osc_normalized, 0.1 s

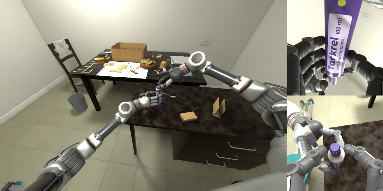R 614 -205 1007, 20 72 -66, 94 -34 -9, 28, tips 0 -23 144, 23 101 131, 0 22 146, -23 100 131. L 604 -198 938, 39 -92 2, 91 38 -16, 34, tips 0 28 145, 23 -24 147, 0 -24 147, -23 -23 147. Base. Camera 133 -16 1360, 74 -14 -66, -18 -98 0

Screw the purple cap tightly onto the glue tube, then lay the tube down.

[0.002, -0.003, 0.006, -0.121, 0.048, 0.035, 0.55, 0.000, 0.000, 0.000, 0.000, 0.000, 0.000, 0.000, 0.000, 0.000, 0.000, 0.000, 0.000, 0.000, 0.000, 0.000, 0.000, 0.000, 0.000, 0.69, 0.000, 0.000, 0.000, 0.000, 0.000, 0.000, 0.000, 0.000, 0.000, 0.000, 0.000, 0.000, 0.000, 0.000, 0.000]
